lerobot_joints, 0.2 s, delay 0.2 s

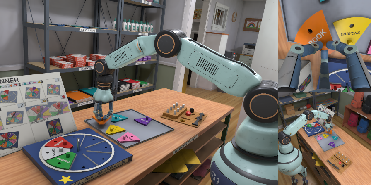R joints 45 58 59 5 59 -150, 455 -471 59, 0 0 -100, -21 98 0, 9, tips 0 -13 146, 11 6 146, -11 6 146. Torso joints 306. Base. Camera 570 582 502, -26 -93 -27, -97 24 10
{"j1.pos": 45.3, "j2.pos": 58.1, "j3.pos": 59.1, "j4.pos": 4.8, "j5.pos": 58.8, "j6.pos": -149.5, "grip.pos": 6, "thumb_x.pos": 0.0, "thumb_y.pos": -12.5, "thumb_z.pos": 145.5, "index_x.pos": 11.1, "index_y.pos": 6.3, "index_z.pos": 145.6, "middle_x.pos": -10.7, "middle_y.pos": 5.8, "middle_z.pos": 145.8, "t1.pos": 305.6, "forward.pos": 0.0, "left.pos": 0.0, "turn_left.pos": 0.0}

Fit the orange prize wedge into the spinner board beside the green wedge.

{"j1.pos": 42.5, "j2.pos": 54.4, "j3.pos": 64.9, "j4.pos": 4.9, "j5.pos": 56.6, "j6.pos": -129.2, "grip.pos": 0, "thumb_x.pos": 0.0, "thumb_y.pos": -4.6, "thumb_z.pos": 141.8, "index_x.pos": -0.9, "index_y.pos": -0.1, "index_z.pos": 138.4, "middle_x.pos": 1.4, "middle_y.pos": -0.5, "middle_z.pos": 138.6, "t1.pos": 305.6, "forward.pos": 0.0, "left.pos": 0.0, "turn_left.pos": 0.0}
